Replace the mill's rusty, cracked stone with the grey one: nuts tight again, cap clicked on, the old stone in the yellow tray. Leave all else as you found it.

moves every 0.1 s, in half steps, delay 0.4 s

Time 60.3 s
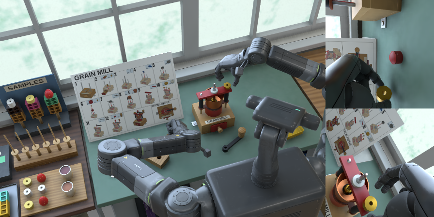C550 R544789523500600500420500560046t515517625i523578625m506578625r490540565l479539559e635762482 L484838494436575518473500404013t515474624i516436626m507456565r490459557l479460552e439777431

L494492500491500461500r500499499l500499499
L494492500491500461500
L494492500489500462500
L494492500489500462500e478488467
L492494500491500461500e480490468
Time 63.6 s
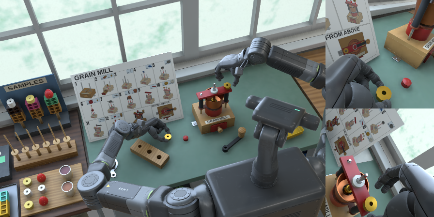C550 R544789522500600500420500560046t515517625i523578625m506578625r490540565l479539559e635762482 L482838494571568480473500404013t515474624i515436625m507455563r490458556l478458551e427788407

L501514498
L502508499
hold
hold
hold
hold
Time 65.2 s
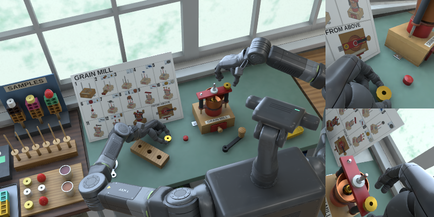C550 R544789522500600500420500560046t515517625i523578625m506578625r490540565l479539559e635762482 L482841494571567481473501404014t515474624i515436625m507455563r490458556l478458551e428790406

L501494498t501503500i500497500
L502484499t500508500i500491500m500501504r500500503l500501503
L500470500t500509500i500488500m500501506r500501504
L501458498t500506500m500500506r500502507l501502506
L501454498t500503500m500500506l501501504
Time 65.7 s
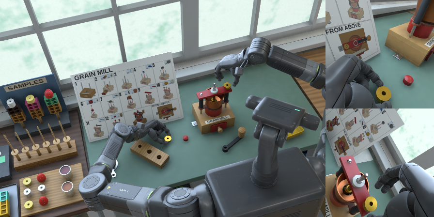C550 R544789522500600500420500560046t515517625i523578625m506578625r490540565l479539559e635762482 L482841494572567481473501404018t515477624i515433626m507455563r490458556l478458551e427790406

L501466498m500500505r500500504l500500503
Lm500501504r500500502l500500502
Lm500501503r500500502
L502498499r500500502
Lr500500502l501500501
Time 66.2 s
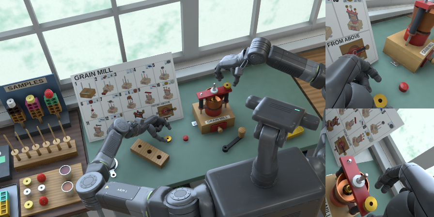C550 R544789522500600500420500560046t515517625i523578625m506578625r490540565l479539559e635762482 L482832494572567481474501404032t515485624i515421626m507456571r490459563l478460557e426787405

hold
R501500498t500503500i500498500m500497500
R501508498t500505500i500495500m500495500 Ll500501501
R500520500m500495500
R502528499t500505500i500495500m500495500
R502528499t500504500i500496500m500495500
R501518498t500505500i500496500m500495500
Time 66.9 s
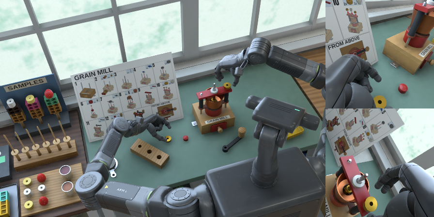C550 R544790522500600500420500560041t515519625i523576625m506575625r490540565l479539559e635763481 L482832494572567481473501404032t515486624i515421626m507457574r490459566l479460559e426786405

R501510498t500505500i500496500m500495500
Rt500505500i500496500m500495500
Rt500502500i500496500m500495500
Rt500500499i500496500m500500499
Ri500496500m500500499
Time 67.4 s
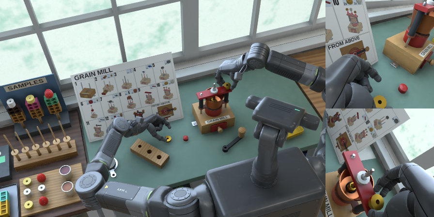C550 R544795522500600500420500560027t515526625i523569625m506567625r490540565l479539559e635766481 L482832494572567481473501404032t515486624i515421626m507457574r490459566l478461560e426786405

Ri500495500
Rt500503500i500499500m500498500
Rt501510498i500498499m500496499r500500499l500500499
Rt502515497i499496498m500494498r500500497l501500497
Rt501512497m500495498
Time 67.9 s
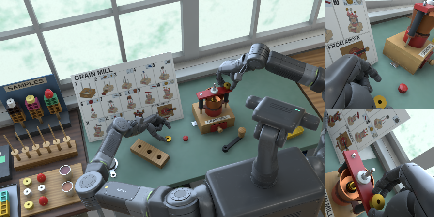C550 R544796523500600500420500560024t515526624i524564626m506566625r490540565l479539559e635766481 L482832494572567481473501404032t515486624i515421626m507457574r490459566l478461560e426787405

Rm500494498r500500497
R502498499r500500497l500500498
R502498501i499495499l500500498
Rr500500497l500500498
Rr500500497l500501498
hold
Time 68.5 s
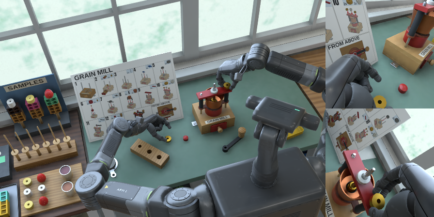C550 R544796523500600500420500560022t515528624i524564625m506565625r491540562l479539556e635766481 L482832494572567481473501404032t515486624i515421626m507457574r490459566l478461560e426786405

Rr499501498l500501498
hold
R502498499500492500500t500513497i499494498m500494498l500501498
R502496499500476500500t500515496i499493498m500493498r500501499
R502494499500464500500
R502492499500460500500i499493498r500501499
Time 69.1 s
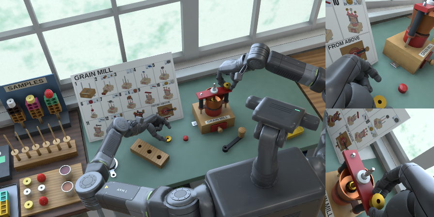C550 R544796523500600500420500560022t515528624i523564625m506565625r490541558l479541553e635766481 L482832494572567481473501404032t515486624i515421626m507457574r490459566l478461560e426787405

R502492499501468502500r500502499
hold
Rt501513497i499494498m500494497
Rt501510498i499495499m500495498
hold
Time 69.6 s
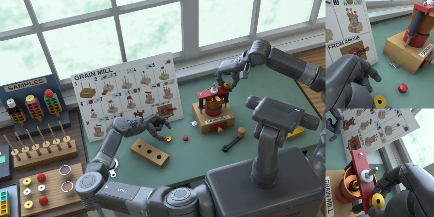C550 R544795523500600500408500539021t515528624i524563625m506565625r490542556l478541551e634767481 L482832494572567481473501404032t515486624i515421626m507457574r490459566l478461560e426787405

hold
Lt500503501i501496501m499500504
Lt500511501i503487501m498495522
Lt500520500i505482500m498471544
Lt500522498i504480498m500448544
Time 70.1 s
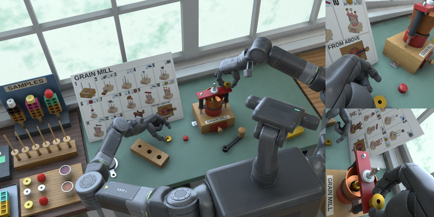C550 R544795523500600500406500535022t515527624i524563625m507565625r490543556l478541551e634767481 L482832494572567481473501404032t515486624i515421626m507457574r490459566l478461560e426786405

Lt500516497i504488498m502447527
Lt500508498i504492498m501462507
Lm501482500
Lm500492500
hold
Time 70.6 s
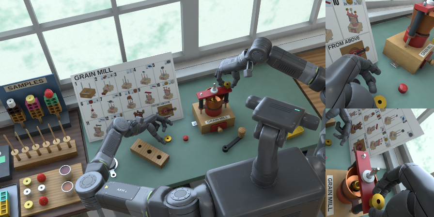C550 R544795523500600500406500535022t515527624i523563625m507565625r490543556l478541551e634767481 L482832494572567481473501404082t515507624i520399626m505421623r490459566l478461560e426786405

R501496498 L502494499t500492501i500506501m500504500
R504484499 L504474499502496506500t500487501i500512501m500510500
R509472502 L511450501504492513500t500484501i500515501m500512500
R522468512502500499500 L523424506506486521500t500487500i500512500m500512500e482436497
R538476522 L539408512506482527500t500488500i500512500m500512500
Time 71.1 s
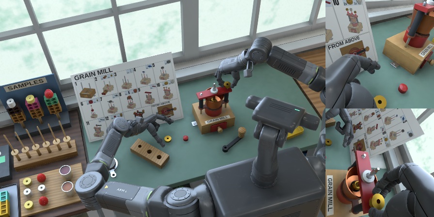C550 R544795523500600500406500535022t515527624i523563625m507565625r490543556l478541551e634767481 L482832494572567481473501404096t515512623i523394624m506394625r490459566l478461560e426786405

R554498534e522494491 L554400520505480530500t500493500i500505500m500512500
R563524538 L562404526503478532500t500495500i500505500m500505500
R564554540501500498500 L570408532501478533500i500503500m500505500
R556576536 L574414533501478533500t500496500i500502500m500501500r500500499
R544592529 L581420535501478531500t500499500i500501500m500502500r500501500
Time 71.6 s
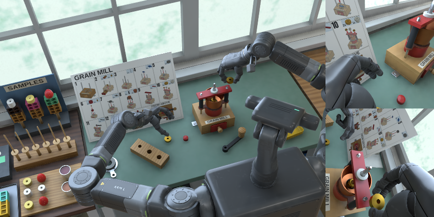C550 R549790526500600501406500535022t515527624i523563625m507565625r490543556l478541551e637765481 L487817496561579491483502401063t515491624i523415625m506412625r490459566l478461560e422771406

R535598521502500499500 L584426538501478531500t500496500i500502500m500502500r500500499e572420590
R522602512 L586434540499478532500t500501500i500501500m500501500r500500501
R517606508 L591440542497478532500r500499500
R511602503502500499500e502536491 L591456542494478531500r500500501
R506592500 L586474540496480528500
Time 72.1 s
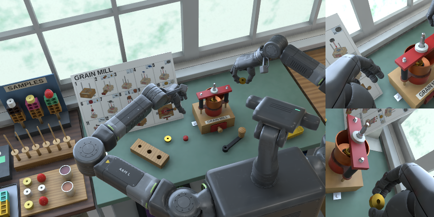C550 R563807535501600501406501535022t515527624i523563625m507565625r490543556l478541551e643773477 L504796505538593501502501400054t515487624i523418625m506418625r490460566l478461560e434751425

R502574499502500499500t501512497m499494498 L572498531497484524500
R499554498t501511497 L554520522497488520500
R498524499 L529534514496490516500r500500499
R497506497m500495498 L514536506498492513500e547502520
L504524501
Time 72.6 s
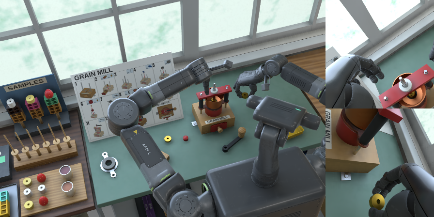C550 R567833538502600502406501535022t515527624i523563625m507565625r490543556l478541551e643783475 L526785516511599502520500402053t515487624i523419625m506419625r490460567l479461560e463737445

L501508498501498502500
hold
hold
hold
hold
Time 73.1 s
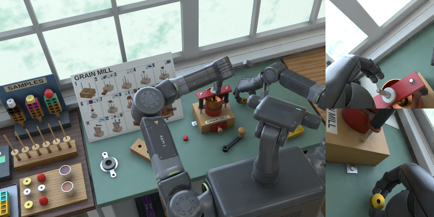C550 R567838538502600503406501535021t515528624i523564625m506565625r490543556l478541551e643784474 L532793519500600501526501404053t515487624i523419625m506419625r490460566l479461560e473737449

hold
R497496497 L497498497
hold
L497498497
R498496499
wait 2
R499504498499500502500 L497508497t500495500i500505500m500505500
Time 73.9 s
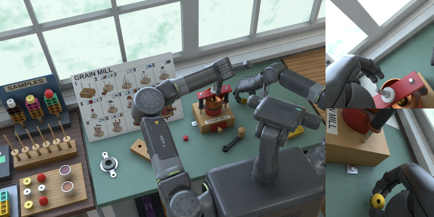C550 R566838538502600502406501535021t515528624i523564625m506565625r490543556l478541551e642784474 L532793519500600500527500404053t515487624i523419625m506419625r490460566l479461560e473737449

R500512500495500506500 L497520497
R500514500 L498528499t500495500i500505500m500505500
R498510499 L499526498t500496500i500505500m500505500
R497504497 L499518498t500496500i500505500m500505500
L499508496500500500500i500505500m500505500
Lt500496500i500505500m500505500
Lt500496500i500505500m500505500
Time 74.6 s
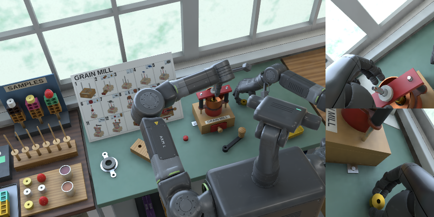C550 R566841538499600500406499535021t515528624i523564625m506565625r490543556l478541551e642786474 L531797519500600500527500404043t515482624i523424625m506424625r490460566l479461560e472740450

Lt500496500i500505500m500505500
Lt500496500i501500500m500500499
Lt500497499i500502499m500502499
Lt501491498i499505498m500505498r500500498l500499498
Lt501485496i499510497m500509497r500500497l501500497
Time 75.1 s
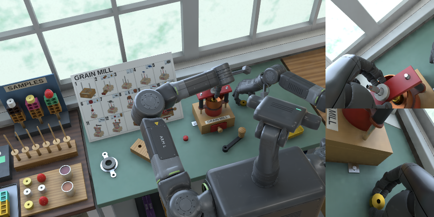C550 R566841538499600500406499535021t515528624i523564625m506565625r490543556l478541551e642786474 L531799519500600500527500404031t515477624i523431626m506431626r490460566l479461560e472741450

Lt501484496i499510498r500500497l501499497
Lr500500497l501499497
R499498498t500506499i500497499m500497499 L499490496r500500497
Rt499500500i500499500m500499500 L499476496r500500497l500500498
Rt500499500i500501500m500501500 L499452498r500500497l500500498
Rt500499500i500502500m500502500 L499430498
Rt501498500i500503500m500503500 L498424494r500499497l500499498e507462490
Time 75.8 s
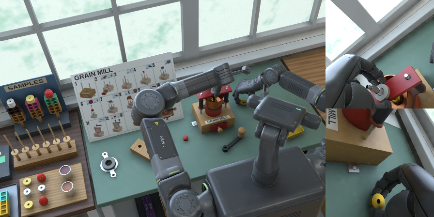C550 R566841538499600500406499535022t515528624i523564625m506565625r490543556l478541551e642786474 L531799519500600500527500404028t515475624i524432625m507432625r490460562l479460556e472740450

Rt500497500i500503500m500503500 L497430490500496500500
R499488498t500492500i500510500m500508500r500498504l500500502 L492448479500494500500
R499472498t500485500i500514500m500513500r500499503l500499503 L489468463500492500500r500499499l500499499
R497450497498504501500t500483500i500517500m500516500r500498507l501497504 L483498442500490500500
R494426495494508502500t500482500i500517500m500517500l501498505 L480526423500486500500
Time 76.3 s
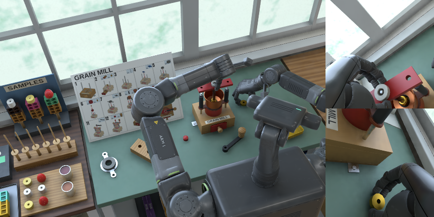C550 R566841538499600500406499535027t515525624i524566626m506568625r490543556l478541551e642787474 L532786519500600500527500404028t515475624i524433625m507432625r490459558l479459553e473733448

R490406495488510503500t500483500i500518500m500517500r500500504l500500503e499460511 L476550415500484500500t502484496r499499499l500500499
R478394490485514506500t500483499i500514500m500518500r500500502l500500503e494454514 L477566415498482501500
R466394483483516507500t501487499i500513499m500514500r500500502 L479576421498482501500
R453400476483518507500i500508499 L480584425498482501500e486522502
R441408469483516507500l500500501 L481586435500482500500
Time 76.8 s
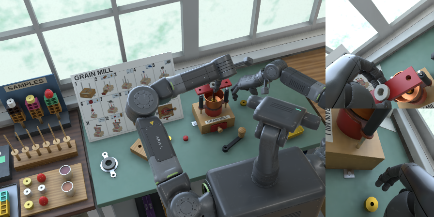C550 R566830537498600498408499538069t515504625i524588626m506588626r490541563l479539556e643781475 L528785506500600500536500407028t515475624i524433625m507432625r490458557l478458551e466731444

R429416462486516508500r500499501 L485590440500482500500
R421432456486516508500 L487594448500482500500
R413448452486518508500e463478517 L489600455498482501500e511554522
R413466452486516510500e463486515 L489604463498482501500e517558522
R423486458488514510500e466496512 L493600475500484500500e519562522
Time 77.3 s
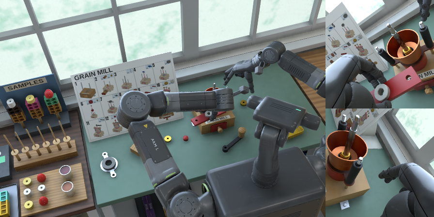C550 R555806532491598484414500551096t515489623i524605625m506605626r490541565l478539559e638772479 L523805488500600500550500414028t515475624i524432625m507432625r490458556l478458551e462738445

R443508469490510507500 L496588485500486500500e518560518
R468526482495506504500 L498566492e516546512
R487538491497504503500 L499538496500496500500
R496544495 L499516498
R501536498
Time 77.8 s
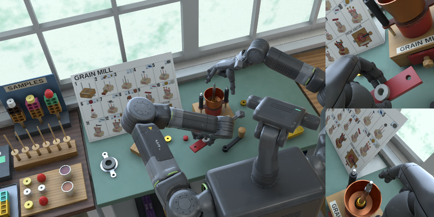C550 R534797521481595475422500562096t515489623i524605625m506605626r490540566l478539559e630770483 L521831479500600500563500422028t515475624i524432625m507432625r490458556l478458551e466753450

R499518498 L499498498
hold
hold
hold
R501498498t500506501i500497501m500498500 L498504499503500497500
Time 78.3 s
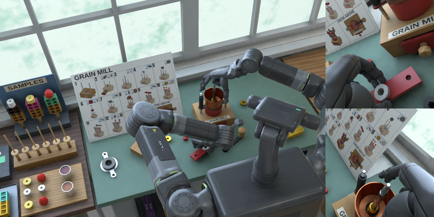C550 R532806519478594473423500564096t515489623i524605625m506605626r490540566l478539559e630774482 L521839478500600500565500424028t515475624i524432625m507432625r490458556l478458551e467756451

Rt500509501i500495501m500496500 L497510497507500494500e484526494
L497514497505500494500e479532493
Rt499506500i500497500m500496500 L497512497e488532495
Rt499505500i500497500m500496500 L498506499
Rt499505500i500496500m500496500
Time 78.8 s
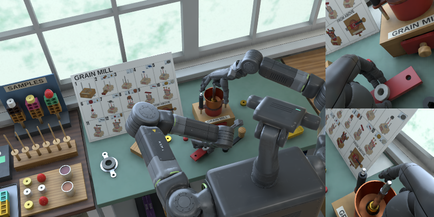C550 R532806520478594473423500564093t516494624i524602626m506603626r490540566l478539559e630774482 L521840479501600502565500424028t515475624i524432625m507432625r490458556l478458551e466758450

Rt500506500m500496500
Rt500506500i500497500m500496500
Rt500501500i500497500m500496500
Rm500496499
Ri500502499m500496499
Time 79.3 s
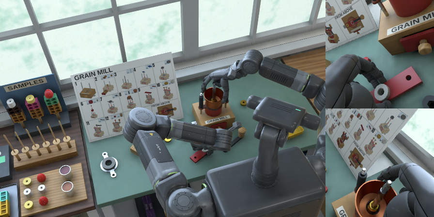C550 R532806519478594474423500564078t515503624i524595626m506596626r490540566l478539559e630774482 L520842478503600502565500424028t515475624i524433625m507432625r490458556l478458551e464762450

Ri500503500m500495500
Rm500495500
Rt500507500i500496500m500497500
Rt501515501i499491501m500495500r500500497l501500498
Rt501520500i499490501m500492500
Rr500500497l501501497
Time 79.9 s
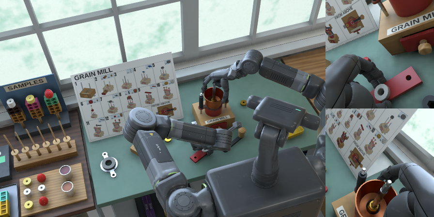C550 R532806520478594473423500564076t515502624i524597626m506590625r490540566l478539559e630774482 L520842478503600502565500424028t515475624i524433625m507432625r490458556l478458551e464762450

Ri500492500m500490499r500500497
Rr500500497l501500498
Rr500500497l500500498
R499496496 Lt502488497i499507498m499505499
R499482496t500516499i499493501m500491499r500500497l500500498 L499500498500498500500t501496499i500502499m500502499
R499462498502500499500t500515499m501492499l500501498 Lt500501500i500499500m500499500
R498438499t500514500i499494501r500501498l500501498 Lt500501500i500499500m500498500
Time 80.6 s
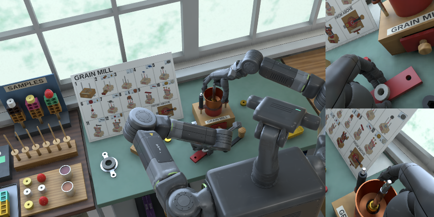C550 R532806520478594473423500564071t515505625i524592625m506590625r491540561l479540555e630774482 L520842478503600502565500424028t515475624i524433625m507432625r490458556l478458551e464762450

R497418497 Lt500502500i500498500m500498500
R499408496r499501499l500501499 Lt500502500i500497500m500497500
R499406498t500514500r499501499l500501499e489454505 L499498498t500506500i500492500m500494500r500501501l500501501
R499410498e485450506 L499484498t500510500i500488500m500489500r500503503
R501420498r500502499 L499468498502502499500t500510500m500491501r500502506l501502505
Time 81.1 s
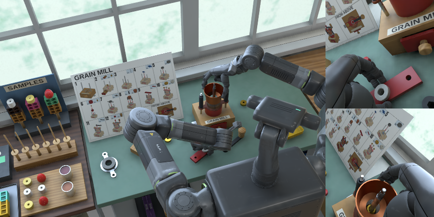C550 R532795519478594474423500564071t515505624i524593626m506591625r491540558l479541552e629770483 L520842478503600502566500424031t515477624i524431625m506431625r490458556l478458551e464762450

R513440494500502500500 L500446500502508499500t500504500i500496500m500496500l501501504
R528462490500506500500 L499426502500516500500i500501500l501502504
R558490485500512500500 L500412506498526501500t500498500m500501500r500500502l501501503e471438479
R582512480500514500500 L499404513498534501500r500500502e464428471
R596538479500516500500 L498402521501538502500r500500502e465434466
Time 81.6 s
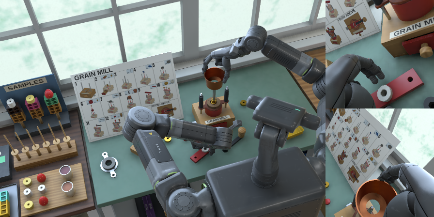C550 R533775519478594474423500564071t514505625i524593626m506591625r490542556l478542551e627759484 L520836479503600503564500423053t515487624i524419625m506420625r490460561l478460555e463759449

R594554479500518500500t501513500 L498402530501538502500r500500502l500500502e463440465
R584574482498520501500 L497406538500536500500r500500502e467450464
R572584483498520501500 L495410547498536501500
R560596485499518498500 L493416556501538502500
R551600487499518498500 L493420562501538502500
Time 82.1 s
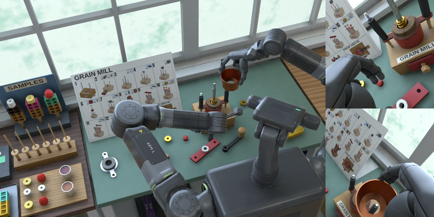C550 R552781515475594478432499574071t514505625i524593626m506591625r490543556l478542551e647763476 L520813483502600501540500408049t515485624i524421625m506421625r490460564l479461558e455743442

R538606489500518500500 L495430568501538502500
R529606492500518500500e530524466 L494442574501536502500
R519606493500518500500e518524476 L494464573501534502500
R512602497500518500500e510526485 L492486567502530499500
R505582494500512500500 L494518552502526499500
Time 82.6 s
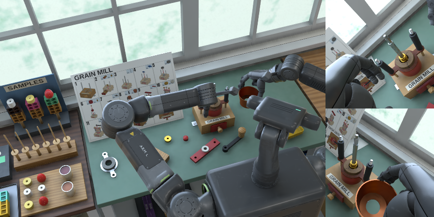C550 R567805512471594481446500584071t515505625i524592626m506591625r490543556l478542551e663772463 L519792498501600500508500400049t515485624i524421625m506421625r490460566l478461559e450736436

R501556498501506498500 L497536538502522501500
R499526498 L497544520501520502500e503528512
R499508496500502500500 L498540507500516500500e497522505
Rt502513500m499493500 L498524499502510499500
hold
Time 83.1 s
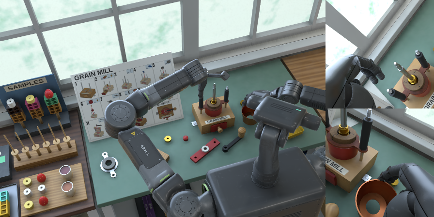C550 R570829512469594485456500590071t515505625i524592626m506591625r490543556l478542551e665778459 L519792514500600500483500402049t515485624i524421625m506421625r490460566l479461559e452741440

hold
hold
hold
Rt500513500i500494500
R498498499502500499500
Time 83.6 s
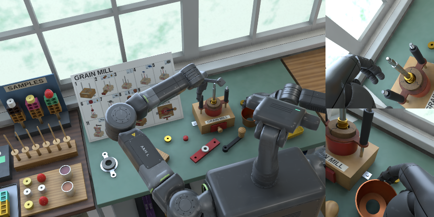C550 R570830512469594485457500590071t516505625i523593626m505591625r490543556l478542551e665778459 L518797515500600500475500403049t515485624i524421625m506421625r490460566l479461559e451744440

R497506497504500499500
R496514495504500499500
R499514496
R499510498502500499500
Rt499513500m501493499
hold
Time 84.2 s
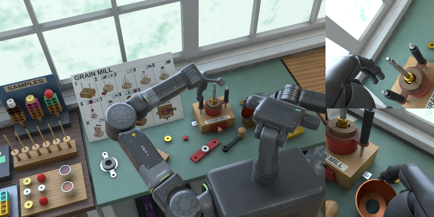C550 R570832511470594487457499590071t515505625i524592625m505591625r490543556l478542551e665779459 L518797515500600500475500403049t515485624i524421625m506421625r490460566l479461559e451744440

hold
Rt500507500i500497500m500496500 Lt500495500i500505500m500505500
R499500498500498500500t501500500i499500500m499500500 L499498498500498500500
Rt501499500i500501500m499501500 Li500505500m500505500
Rt500498500i500502500m500502500 L499500498500500500500t500497500i500505500m500505500
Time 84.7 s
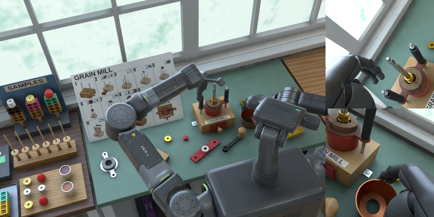C550 R570833511470595487457498590071t515505625i524592625m506591625r490543556l478542551e665780459 L518797515500600500475500403049t515485624i524421625m506421625r490460566l479461559e451744440

Rt500498500i500502500m500502500 L498510499t499497500i500505500m500505500
R498496499500502500500t500497500i500503500m500503500 L498522499i500505500m500505500
R498486499t500491500i500508500m500508500r500500503l501498502 L498530499t500497500i500505500m500505500
R497474497t500488499i500510499m501511500r500499504l501498503 L499530496t500497500i500505500m500505500
R499460496i500506500r500498507l500498506 L499522496t500496500i500505500m500505500
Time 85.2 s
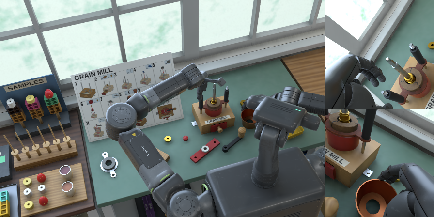C550 R570834511470595487456499590076t516503624i524595625m506593625r490543556l478542551e665780459 L519798515500600500475500403036t515480624i524429625m506429625r490460566l479461559e451744440

R499452498l500499505 L499512496t500496500i500505500m500505500
R499452498t499498500r500500503 Lt500496500i500505500m500505500
R499462498r500500502 Lt500496500i500505500m500505500
R499476498r500500502l500500502 Lt500496500i500505500m500505500
Lt500496500i500505500m500505500
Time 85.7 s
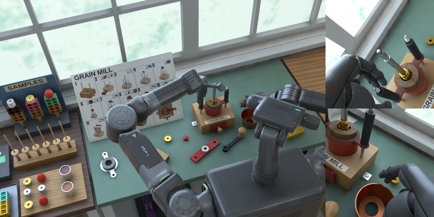C550 R570827511470594487457499590096t516491624i524604625m506604625r490541563l478539557e665778459 L519805515500600500475500403024t515475624i524436625m506437625r490460566l479461559e451748441

Lt500496500i500501500m500501500
Rr500499501 Lt500496500m500499499
Rl501500500 Lt500496500
Lt500495500
Lt500497499i499504499m500503499
